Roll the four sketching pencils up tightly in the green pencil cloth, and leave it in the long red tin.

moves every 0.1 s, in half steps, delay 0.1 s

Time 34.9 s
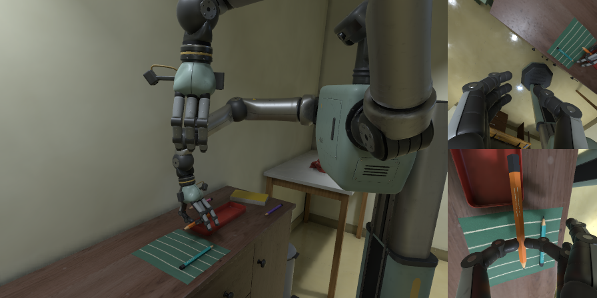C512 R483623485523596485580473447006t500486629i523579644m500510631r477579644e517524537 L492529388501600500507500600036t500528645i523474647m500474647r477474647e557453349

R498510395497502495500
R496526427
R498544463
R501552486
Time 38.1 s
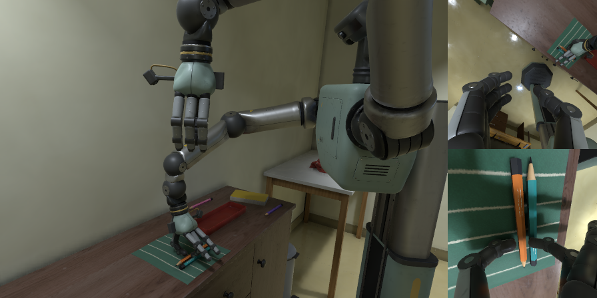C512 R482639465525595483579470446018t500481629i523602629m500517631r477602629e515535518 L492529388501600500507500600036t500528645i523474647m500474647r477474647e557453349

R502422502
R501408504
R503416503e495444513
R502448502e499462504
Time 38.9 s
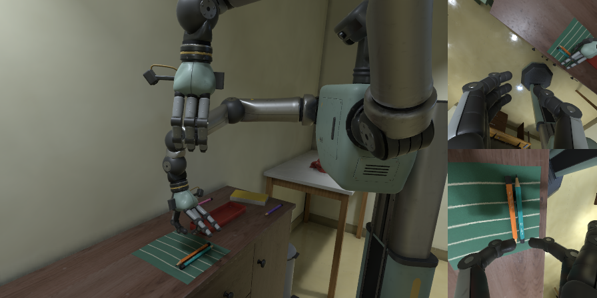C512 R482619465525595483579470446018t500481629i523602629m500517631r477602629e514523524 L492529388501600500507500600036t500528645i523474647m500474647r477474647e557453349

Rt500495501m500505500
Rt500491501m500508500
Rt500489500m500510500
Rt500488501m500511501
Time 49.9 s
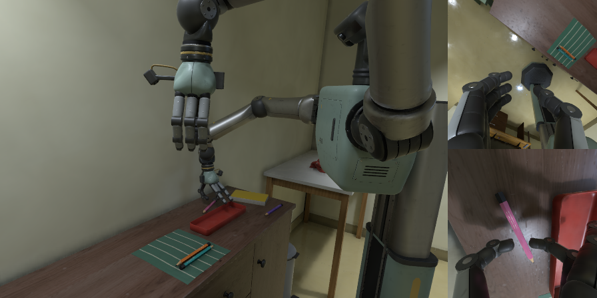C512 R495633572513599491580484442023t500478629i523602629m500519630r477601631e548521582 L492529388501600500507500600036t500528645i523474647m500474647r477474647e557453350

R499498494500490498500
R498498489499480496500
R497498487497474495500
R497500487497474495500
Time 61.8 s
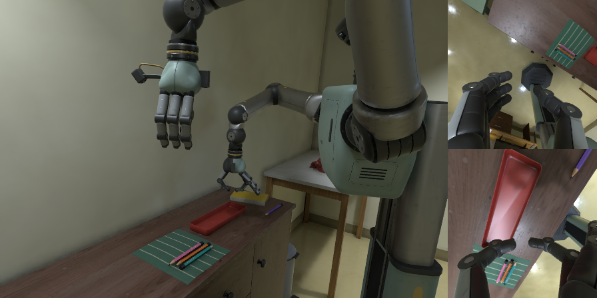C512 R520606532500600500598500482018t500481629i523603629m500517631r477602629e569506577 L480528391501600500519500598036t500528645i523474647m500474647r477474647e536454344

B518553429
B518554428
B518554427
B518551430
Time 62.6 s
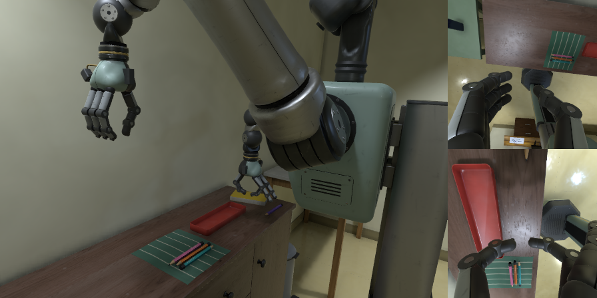C512 R534606523500600500585500447018t500481629i523603629m500517631r477602629e596506551 L445529407501600500554500584036t500528645i523474647m500474647r477474647e485453343

B502510487
hold
hold
hold
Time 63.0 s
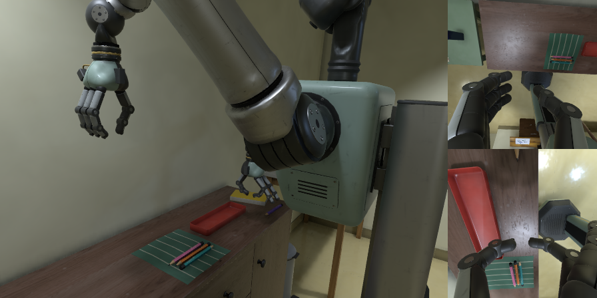C512 R537606522500600500582500443018t500481629i523603629m500517631r477602629e600506546 L442529410501600500558500582036t500528645i523474647m500474647r477474647e478453344

hold
hold
hold
hold
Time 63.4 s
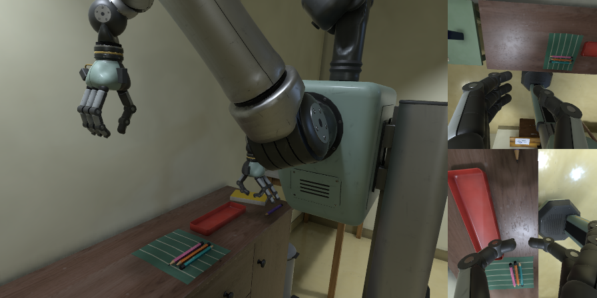C512 R537606522500600500582500443018t500481629i523603629m500517631r477602629e599506546 L442529411501600500558500582036t500528645i523474647m500474647r477474647e478453344

hold
hold
R530512540498502498500t500499500m500501500
R559526583495502493500t500497500m500503500
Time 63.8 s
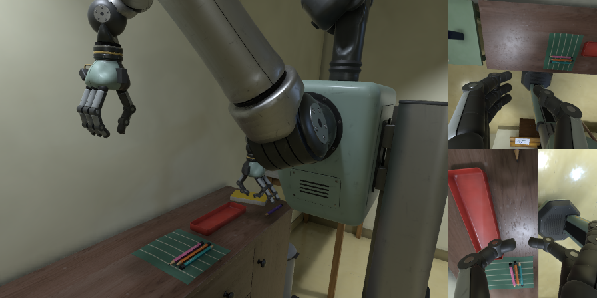C512 R537606522500600500582500443018t500481629i523603629m500517631r477602629e599506546 L442529411501600500558500582036t500528645i523474647m500474647r477474647e478453344

R572534599494502492500
R572532599495502493500
R572532597495504493500e538512494
R570532596495504493500
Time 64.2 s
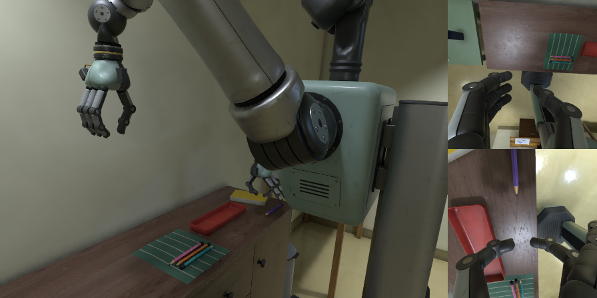C512 R553613544505600495581493442023t500478629i523603629m500520631r477602629e616512545 L442528411501600500558500582036t500528645i523474647m500474647r477474647e478453344

R568530596497502493500
R567532593498502491500
R558538579497502493500
R542544559497502495500
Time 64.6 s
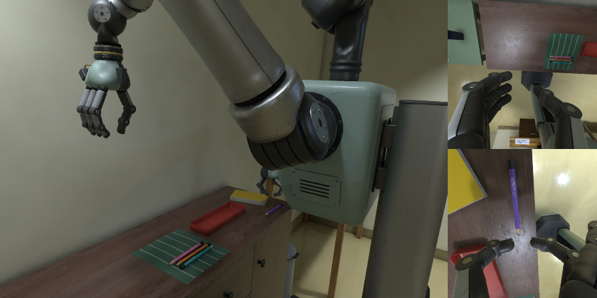C512 R567621565511599491579486440024t500478629i523603629m500520631r477602629e618515545 L442529411501600500558500582036t500528645i523474647m500474647r477474647e478453344

R522552530e476528505
R506554508e481534502
R503536497e489524504
Re496508501
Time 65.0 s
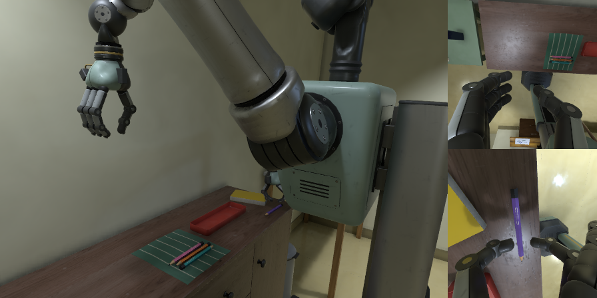C512 R572631571512599490578484440024t500478629i523603629m500520631r477602629e614520546 L442529411501600499558500582036t500528645i523474647m500474647r477474647e478454344

hold
hold
hold
hold
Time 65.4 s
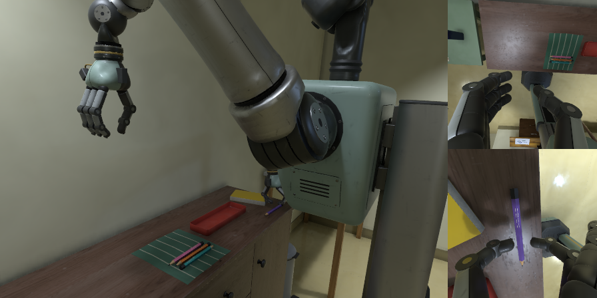C512 R572633571512599490579485440024t500478629i523603629m500520631r477602629e614520546 L442529411501600500558500582036t500528645i523474647m500474647r477474647e478453344

R498498498
R497496495
R497496495
hold
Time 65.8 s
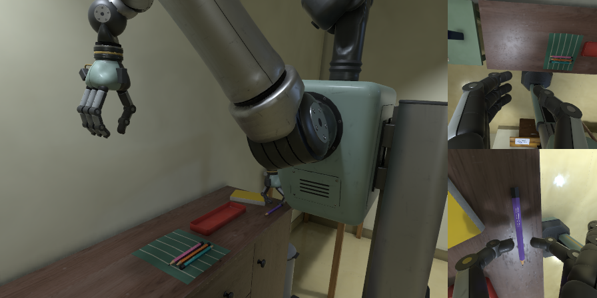C512 R571633571512599490579485440024t500478629i523603629m500520631r477602629e614520546 L442529411501600499558500582036t500528645i523474647m500474647r477474647e478453344

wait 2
R499502496
R499506494
R500508492
R498508491
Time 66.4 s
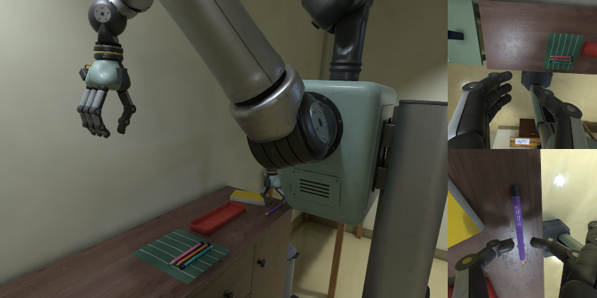C512 R571634571512599490579485440024t500478629i523603629m500520631r477602629e614521546 L442529411501600499558500582036t500528645i523474647m500474647r477474647e478453344

R497508493
R497508493500498500500
R499508494
R499508496
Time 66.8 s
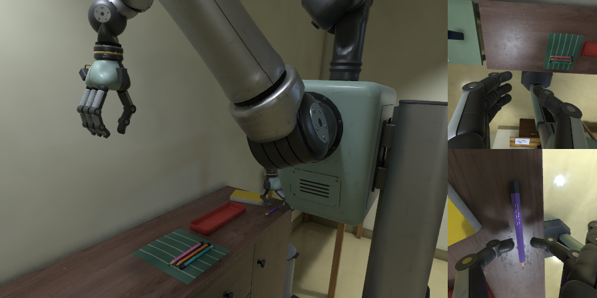C512 R571636569512599490579484441024t500478629i523603629m500520631r477602629e613522546 L442529411501600500558500582036t500528645i523474647m500474647r477474647e478453344

R500510498
R500510498
R500508498
R500508498
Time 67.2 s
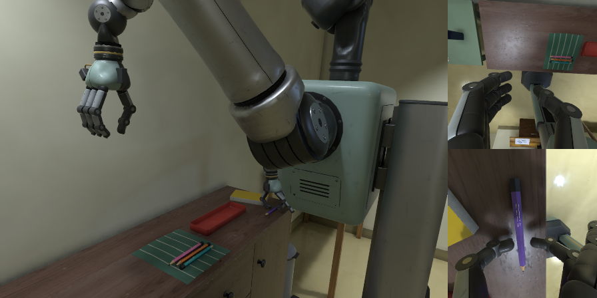C512 R570639569512599490579484441024t500478629i523603629m500520631r477602629e611523546 L442529411501600499558500582036t500528645i523474647m500474647r477474647e478453344

R501508496
R501510496
R500510498
R501496496
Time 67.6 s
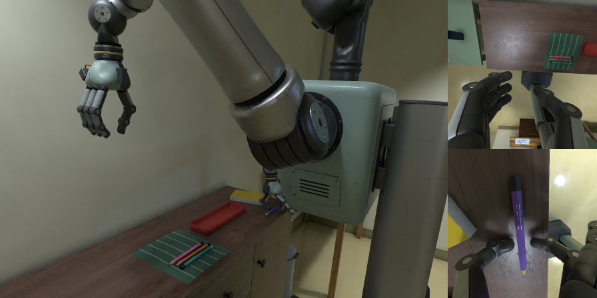C512 R570641569512599491579484441023t500479628i523603629m500520631r477602629e611524546 L442529411501600500558500582036t500528645i523474647m500474647r477474647e478453344

R503494497
hold
hold
hold
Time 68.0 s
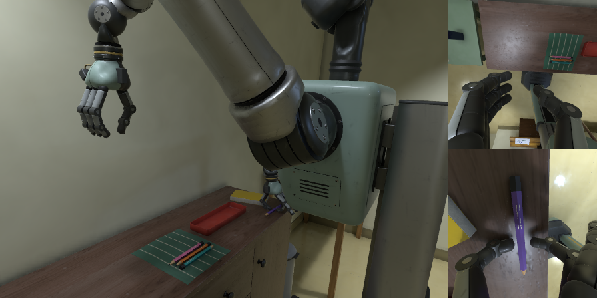C512 R571640569512599490579484441023t500479629i523603629m500520631r477602629e611524546 L442529411501600499558500582036t500528645i523474647m500474647r477474647e478453344

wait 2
R500500498t500503501m500498500
Rt500506500m500494499
hold
Rt500504500m500495500
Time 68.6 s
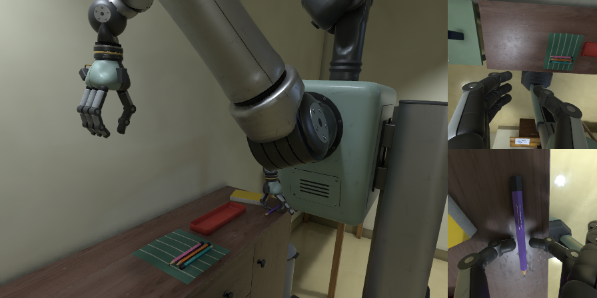C512 R570641569512599490579484441015t500483629i523603629m500515630r477602629e611524546 L442529411501600500558500582036t500528645i523474647m500474647r477474647e478453344

Rt500503500m500495500
Rm500495500
Rt500503500m500495500
Rt500500499i500500501m500498499
Rt500501498i500497503m500496497r500497503
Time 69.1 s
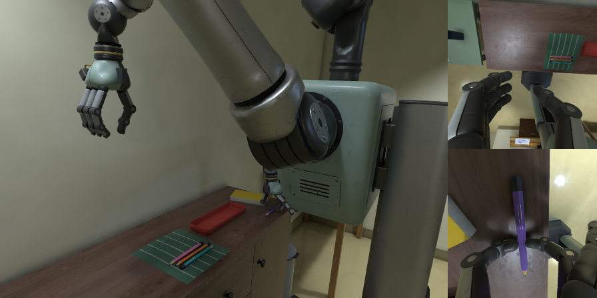C512 R571641569512599490579484441008t500485629i523603629m500511631r477602629e611524546 L442529411501600500558500582036t500528645i523474647m500474647r477474647e478453344

Ri500494505r500495504
Rt500503499i500494505m500495498r500494505
Ri500497503r500494505
Ri500499500r500494504
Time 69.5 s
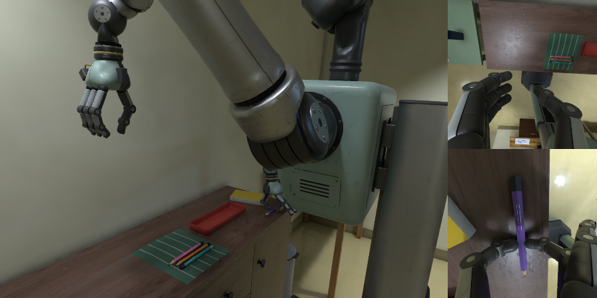C512 R571641569512599490579484441008t500485628i523595635m500511630r477598633e611524546 L442529411501600500558500582036t500528645i523474647m500474647r477474647e478453344

Rr500493505
Ri500498501r500493504
R500496498i500494504r500495503
R500482498
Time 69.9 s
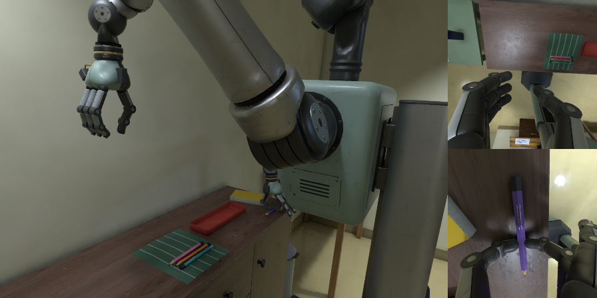C512 R570640569512599490579484441007t500485628i523593637m500511630r477589639e611524546 L442529411501600500558500582036t500528645i523474647m500474647r477474647e478453344

R500464498
R499436496t500504498i500497502m500494497r500498501
R492420488i500496502r500496502
R471432467500500498500t500505498i500495503m500493496r500495503
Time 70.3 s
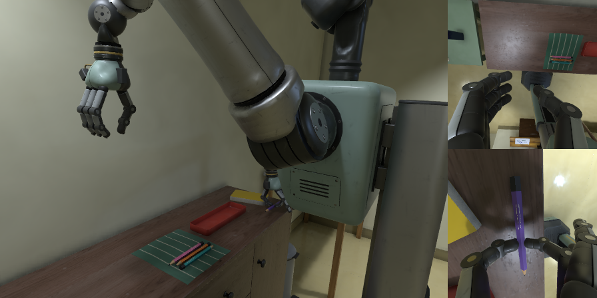C512 R570633569512599490579485441007t500486628i523588640m500510630r477587640e614521546 L442529411501600499558500582036t500528645i523474647m500474647r477474647e478453344

R446456442499500496500i500495503r500496503
R422480420497498495500i500495503r500496503
R408494407497498495500r500495502e418492510
R407500403
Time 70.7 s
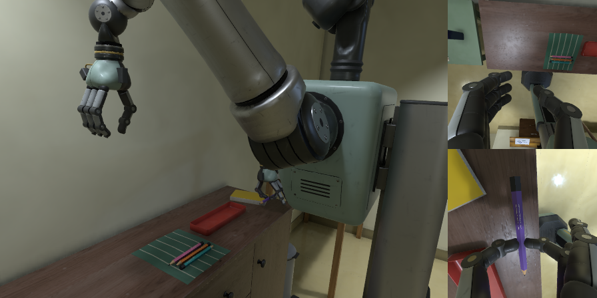C512 R559623558514599490579483441006t500486629i523582644m500510630r477583643e610518546 L443528411501600499558500582036t500528645i523474647m500474647r477474647e478453344

R407498403497500497500
R409498403497498497500
R407500403497498497500e388496487
R409500403497500497500e385488476
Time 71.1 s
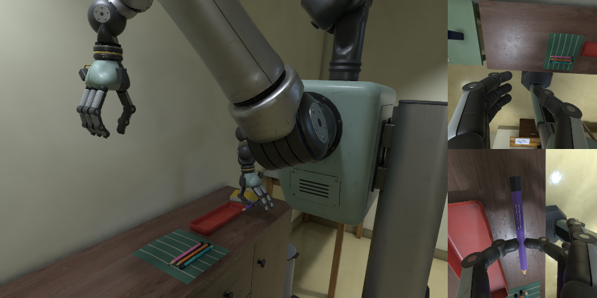C512 R536623535517598488579479442006t500486629i523580645m500510630r477578644e584518546 L442529411501600499558500582036t500528645i523474647m500474647r477474647e478453344

R409498405497500497500e388496470
R407498405497498497500
R405500402497498497500
R411500404497500497500e392502442
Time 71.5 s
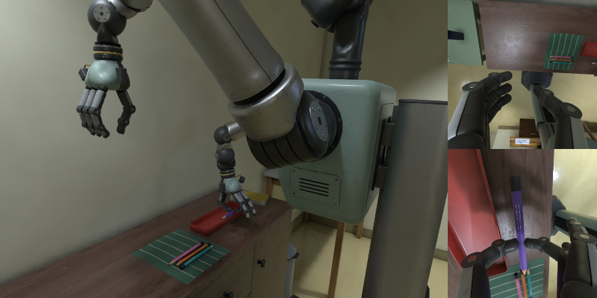C512 R518623517520597486579476443006t500486629i523580645m500510630r477578644e565517540 L442529411501600499558500582036t500528645i523474647m500474647r477474647e478453344

R409498403497500497500e391496432
R407498403498498498500e393504420
R409500405498498498500e401516414
R409500405497498497500e410520401
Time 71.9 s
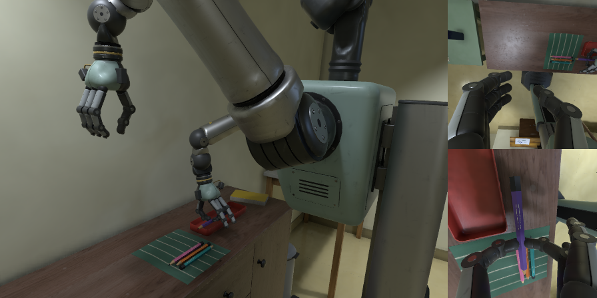C512 R497623496523596485578472444006t500486629i523580645m500510630r477578644e542518526 L442529411501600500558500582036t500528645i523474647m500474647r477474647e478453344

R414502408497500497500e417522395
R428510422498500500500e433522400
R446524440498500500500
R471544467
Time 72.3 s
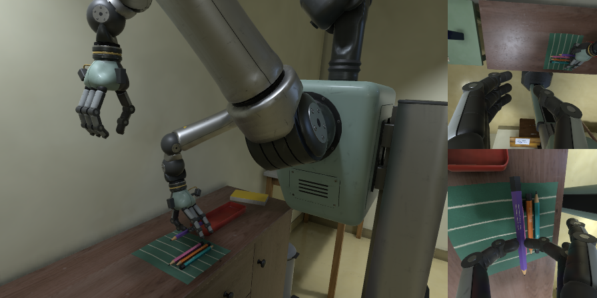C512 R477625475526595483578469446006t500486629i523580645m500510630r477578644e522524499 L442529410501600500558500582036t500528645i523474647m500474647r477474647e478453344

R491556488
R502540500
hold
hold
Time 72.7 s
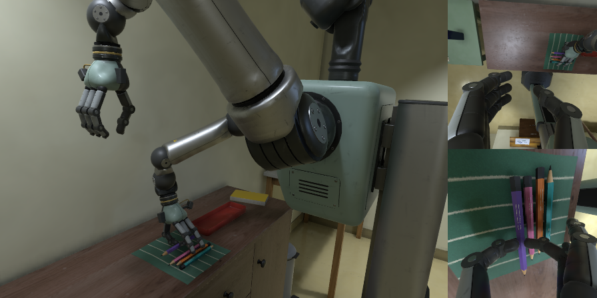C512 R474634472526595482578468446006t500486629i523580645m500510630r477578644e520530494 L442529410501600500558500582036t500528645i523474647m500474647r477474647e478453344

hold
hold
hold
R506500501
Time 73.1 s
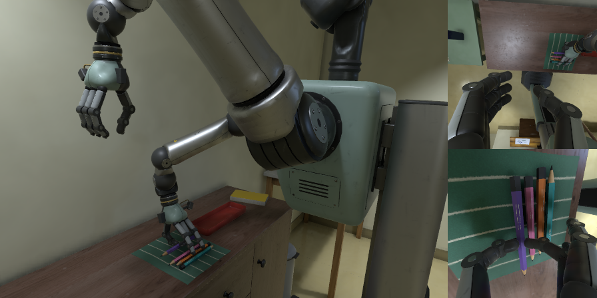C512 R474634472526595483578469446006t500486629i523580645m500510630r477578644e520530494 L442529410501600500558500582036t500528645i523474647m500474647r477474647e478453344

R507500504
hold
hold
hold
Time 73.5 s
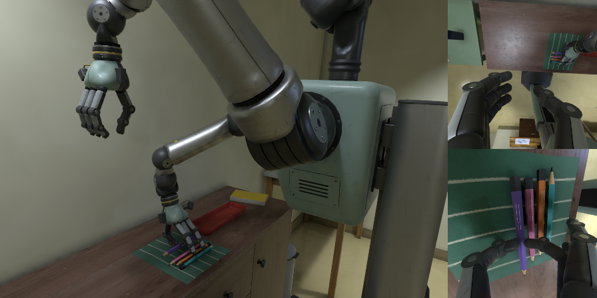C512 R474635473526595483578469446006t500486629i523580645m500510630r477578644e521530495 L442529410501600500558500582036t500528645i523474647m500474647r477474647e478453344

R504498501
R507502506500498500500
R508504508
R508506508
R506506508500498502500
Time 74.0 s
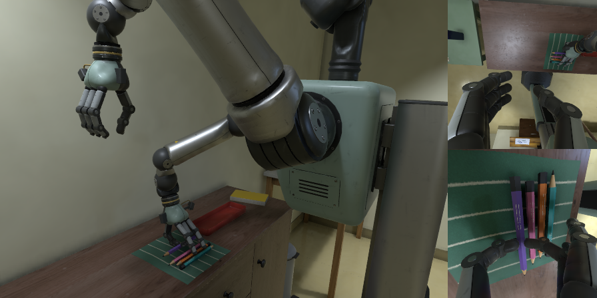C512 R475635474526595483578469446006t500486629i523580645m500510630r477578644e521530495 L442529410501600500558500582036t500528645i523474647m500474647r477474647e478453344

R505506505
R505508503
R504510501
R504508501
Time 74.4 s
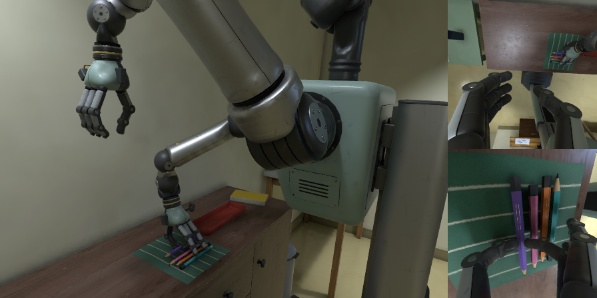C512 R475638475525595483579469447006t500486629i523580645m500510630r477578644e521532496 L442529410501600500558500582036t500528645i523474647m500474647r477474647e478453344

R504508501
R504510501
R504510499
R504498501
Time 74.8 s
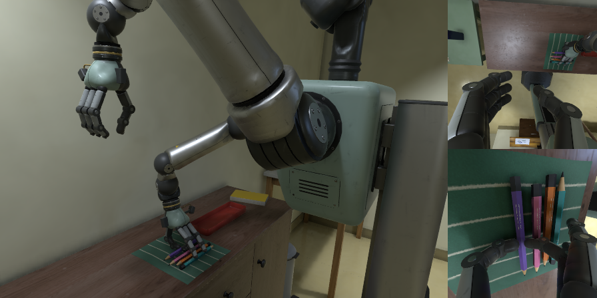C512 R475640475525595483579470447006t500486629i523580645m500510631r477578644e521533495 L442529410501600500558500582036t500528645i523474647m500474647r477474647e478453344

hold
hold
hold
R504498499
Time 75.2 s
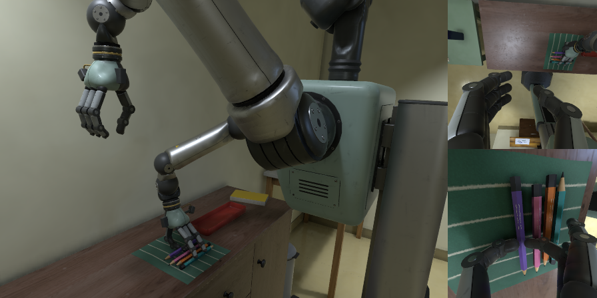C512 R475639475525595483579470447006t500486629i523580645m500510630r477578644e521533495 L442529410501600500558500582036t500528645i523474647m500474647r477474647e478453344

hold
Rm500492496r500499501
Rt500503498i500504498m500494497r500504499
R504496499t500499499i500512493m500501499r500512494
R504494499t500496500i500516490m500506500r500518489
R504494501t500495500i500513491m500507500r500514491
Ri500509493r500513490
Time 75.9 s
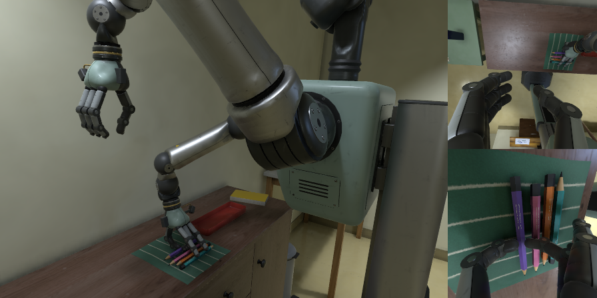C512 R475639475525595483579469447009t500485628i523591639m500512630r477589639e521533496 L442529410501600500558500582036t500528645i523474647m500474647r477474647e478453344

R502496500t500498500i500507494
Ri500506495
hold
R504496501r500501499
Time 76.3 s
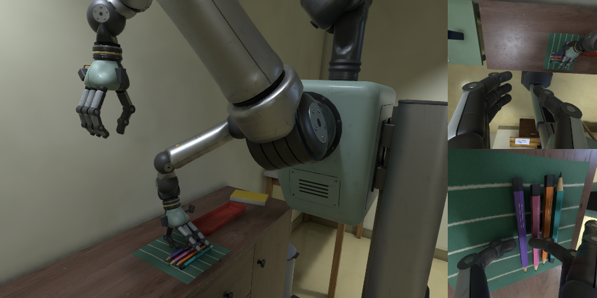C512 R475639475525595483579469447018t500481628i523602630m500517630r477602630e521532496 L442529410501600500558500582036t500528645i523474647m500474647r477474647e478453344

R504478501
R506456501500502500500
R517446508502510500500
R535448516506520501500
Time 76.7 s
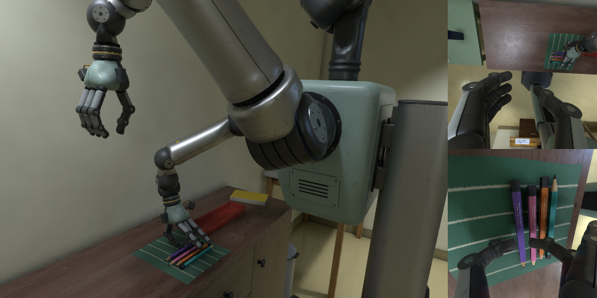C512 R476633475525595483578470446018t500481629i523603629m500517630r477602629e523527501 L442529410501600500558500582036t500528645i523474647m500474647r477474647e478453344

R559456530511538505500
R577460540515552507500e582466609
R590462547517560508500e591462603
R593464544517562508500e592472589
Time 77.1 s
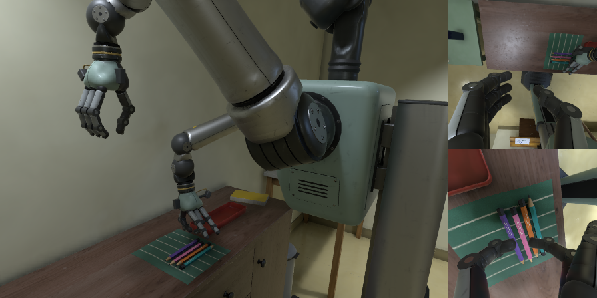C512 R489623482516598485559479422018t500481629i523603629m500517630r477602629e540520523 L442529411501600500558500582036t500528645i523474647m500474647r477474647e478453344

R593466542517564508500
R591466541517562508500e591478560 Le496502507
R591466543517562506500e582464546
R589466543517560506500e578466536
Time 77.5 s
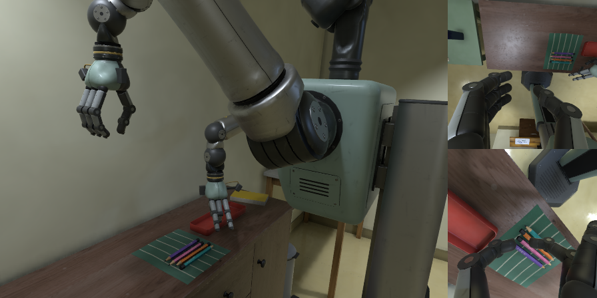C512 R508616492504600494516493402018t500481629i523603629m500517630r477602629e560514538 L442529411501600500558500582036t500528645i523474647m500474647r477474647e478453344

R561476528511542505500e551482520
R526490510
hold
R500500498500500498500
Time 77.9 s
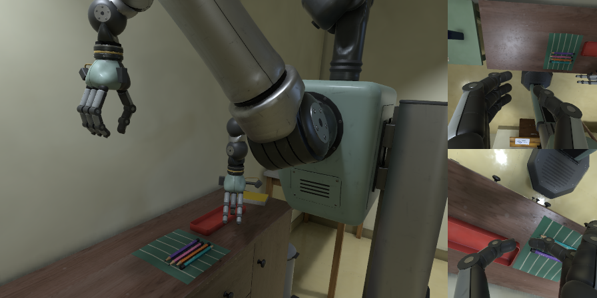C512 R519612497499600499492499400018t500481629i523603629m500517630r477602629e568512541 L442528411501600500558500582036t500528645i523474647m500474647r477474647e478453344

hold
hold
hold
Rt500496505i500497502m500504504r500498502
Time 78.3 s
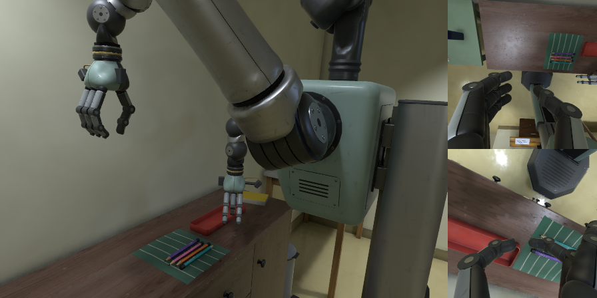C512 R518612497500600500492500400018t500481629i523603629m500517630r477602629e568511541 L442529411501600500558500582036t500528645i523474647m500474647r477474647e478453344

Rt500482514i500489508m500519514r500490508
Rt500463518i500480513m500540517r500480514
Rt500454512i500477514m500544511r500476515
Rt500464504i500482510m500536502r500481510
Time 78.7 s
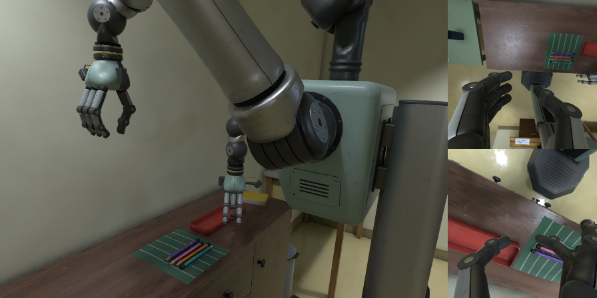C512 R518612497500600500492500400054t500465642i523592637m500537645r477593637e568511541 L442529411501600500558500582036t500528645i523474647m500474647r477474647e478453344

Rt500477499
Rt500487497m500509498
hold
Rt500498498i500498500m500500499r500498500 L502500498500498500500
